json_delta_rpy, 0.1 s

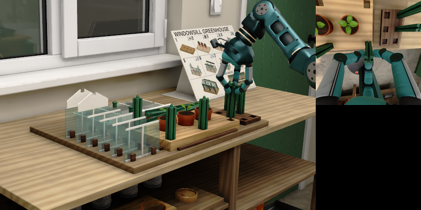R 366 -344 1050, 3 -24 -97, -94 -32 5, 17, tips 0 -17 152, 17 10 152, -12 7 151. Base. Camera 534 1150 1380, 4 -97 -25, -100 -5 3

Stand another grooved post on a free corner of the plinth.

{"arm": {"position": {"x": -0.9, "y": 1.7, "z": -1.5}, "rotation": {"roll": -0.4, "pitch": 0.3, "yaw": 1.0}, "grip": 0.01, "index": {"index_x": 0.0, "index_y": -1.0, "index_z": 0.0}}}
